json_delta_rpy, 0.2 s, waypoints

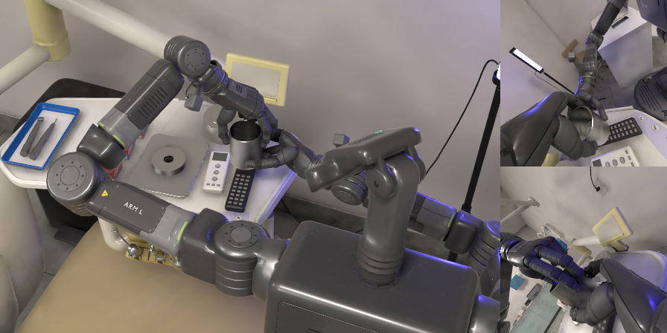R 381 347 92, -50 87 0, 87 50 0, 59, tips 15 11 124, 24 85 126, 6 85 126, -10 42 56, -22 42 51. L 378 351 126, 0 0 -100, -34 94 0, 59, tips 16 -10 124, 23 -83 126, 6 -84 125, -10 -43 56, -22 -42 51. Camera -662 -95 1208, 64 27 -72, 37 -93 -1

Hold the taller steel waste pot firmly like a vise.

{"right": {"position": {"x": -0.6, "y": -0.1, "z": 0.5}, "rotation": {"roll": -0.2, "pitch": -0.2, "yaw": 0.0}, "grip": 0.45, "thumb": {"thumb_x": -0.2, "thumb_y": 11.5, "thumb_z": -0.9}, "index": {"index_x": -0.8, "index_y": -7.0, "index_z": -0.3}, "middle": {"middle_x": 0.0, "middle_y": -7.9, "middle_z": -1.0}, "ring": {"ring_x": 0.1, "ring_y": 1.7, "ring_z": -0.8}, "little": {"little_x": 0.4, "little_y": 0.0, "little_z": -0.1}}, "left": {"position": {"x": 0.0, "y": -0.5, "z": 1.0}, "rotation": {"roll": 0.0, "pitch": 0.4, "yaw": 0.2}, "grip": 0.69, "thumb": {"thumb_x": 0.3, "thumb_y": 4.3, "thumb_z": 0.1}, "index": {"index_x": 0.3, "index_y": -4.0, "index_z": 0.0}, "middle": {"middle_x": 0.0, "middle_y": -3.6, "middle_z": 0.2}, "ring": {"ring_x": -0.5, "ring_y": 0.4, "ring_z": 0.3}, "little": {"little_x": 0.8, "little_y": 1.2, "little_z": 1.1}}}
